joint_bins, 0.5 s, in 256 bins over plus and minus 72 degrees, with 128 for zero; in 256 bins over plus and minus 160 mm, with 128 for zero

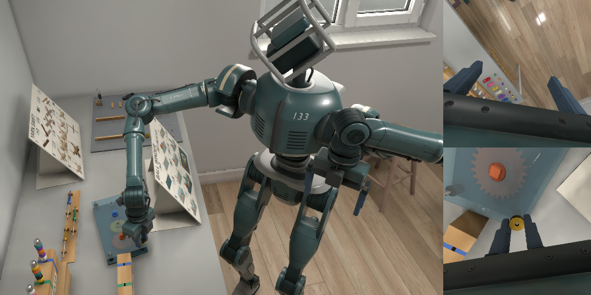R joints 81 45 -110 84 -95 63 124, 492 -277 836, 0 0 -100, -99 -13 0, 23. L joints 139 57 -105 109 -56 107 -124, 358 260 1249, 0 0 -100, -4 100 0, 110. Torso joints 448. Base. Camera 1054 414 1932, -65 -43 -63, -57 82 2

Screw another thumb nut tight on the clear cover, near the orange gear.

128 128 128 128 128 128 130 88 128 128 128 128 128 128 128 255 128 128 128 128
